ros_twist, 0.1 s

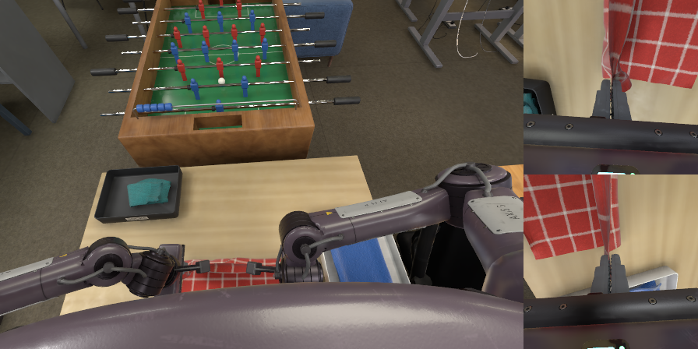R 254 -83 130, 25 -1 -97, 97 -6 25, 2. L 278 194 116, 24 -2 -97, -97 7 -24, 2. Base. Camera 121 -4 815, 53 -4 -85, -7 -100 0

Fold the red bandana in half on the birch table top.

right_twist: {linear: {x: -0.126, y: 0.009, z: -0.044}, angular: {x: -0.05, y: -0.22, z: 0.00}}
right_gripper: {position: 0.000}
left_twist: {linear: {x: -0.109, y: 0.010, z: -0.046}, angular: {x: -0.02, y: -0.22, z: 0.01}}
left_gripper: {position: 0.000}
cmd_vel: {linear: {x: 0.000, y: 0.000}, angular: {z: 0.00}}
